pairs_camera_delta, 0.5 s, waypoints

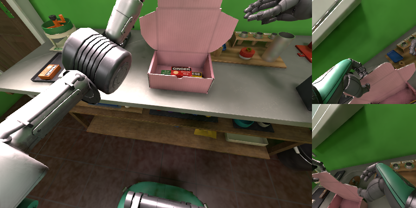R 299 -281 385, -88 15 45, 17 -79 59, 26, tips 15 26 125, 23 67 125, 6 68 125, -10 40 66, -22 39 60. L 100 -339 350, 5 48 88, -16 87 -47, 22, tips 15 -28 124, 24 -66 125, 6 -65 125, -10 -40 66, -21 -39 59. Base. Head 10 41. Camera 362, -4 -59 -80

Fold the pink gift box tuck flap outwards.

R: position x=+0 y=+0 z=+0 grip=-1 thumb thumb_x=+0 thumb_y=+0 thumb_z=+0 index index_x=+0 index_y=+0 index_z=+0 middle middle_x=+0 middle_y=+0 middle_z=+0 ring ring_x=+0 ring_y=+0 ring_z=+1 little little_x=+1 little_y=-1 little_z=+0 | L: position x=+0 y=+0 z=+0 grip=-14 thumb thumb_x=+0 thumb_y=-6 thumb_z=+0 index index_x=+0 index_y=+8 index_z=+0 middle middle_x=+0 middle_y=+10 middle_z=+0 ring ring_x=+0 ring_y=+1 ring_z=+0 little little_x=+0 little_y=+0 little_z=+0 | base forward=+0 left=+0 turn_left=+0.0
